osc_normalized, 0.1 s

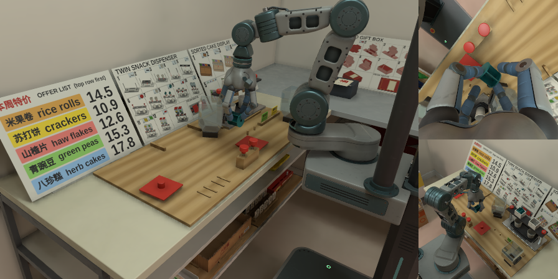R 419 157 166, 5 1 -100, 100 -1 5, 36, tips 0 -27 158, 39 0 157, 0 28 159, -39 0 158. Base. Camera -133 1082 607, 52 -72 -45, -81 -59 2

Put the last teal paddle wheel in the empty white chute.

[0.049, -0.164, 0.041, 0.000, 0.000, 0.000, 0.73, 0.000, 0.000, 0.000, 0.000, 0.000, 0.000, 0.000, 0.000, 0.000, 0.000, 0.000, 0.000, 0.000, 0.000, 0.000]
